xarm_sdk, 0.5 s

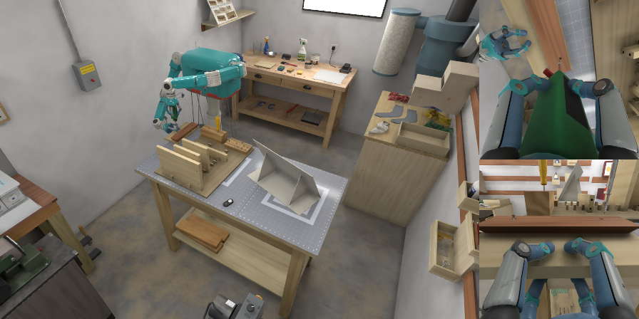R 397 -63 969, 1 100 1, 71 0 -70, 22, tips 0 -17 122, 17 0 122, 0 18 123, -18 0 122. L 477 12 1183, 0 1 -100, -48 88 1, 35, tips 0 24 123, 24 0 122, 0 -25 122, -24 0 122. Base. Camera 1670 1226 2123, -67 -39 -63, -50 86 0
right.set_servo_cartesian([397.1, -63.2, 968.9, -89.2, -45.3, -1.2])
right.set_gripper_position(145)
right.move_thumb(0.0, -16.8, 122.5)
right.move_index(17.5, 0.0, 122.4)
right.move_middle(0.0, 18.2, 123.0)
right.move_ring(-18.1, 0.0, 122.5)
left.set_servo_cartesian([476.9, 11.7, 1182.9, 179.7, 0.2, -151.3])
left.set_gripper_position(234)
left.move_thumb(0.0, 23.5, 122.6)
left.move_index(24.0, 0.0, 122.0)
left.move_middle(0.0, -24.7, 122.4)
left.move_ring(-24.2, 0.0, 122.2)
base.move(0.0, 0.0, 0.0)

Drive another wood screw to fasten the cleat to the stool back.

right.set_servo_cartesian([397.1, -62.9, 969.0, -88.9, -44.9, -1.5])
right.set_gripper_position(45)
right.move_thumb(-2.0, 5.2, 109.1)
right.move_index(-17.5, 9.0, 94.4)
right.move_middle(-6.0, -24.8, 80.0)
right.move_ring(23.9, 6.0, 79.5)
left.set_servo_cartesian([475.5, 17.6, 1161.9, 179.7, 0.2, -151.3])
left.set_gripper_position(134)
left.move_thumb(0.0, -9.1, 102.0)
left.move_index(-19.0, 2.0, 87.0)
left.move_middle(-1.0, 19.3, 85.4)
left.move_ring(18.8, 2.0, 86.2)
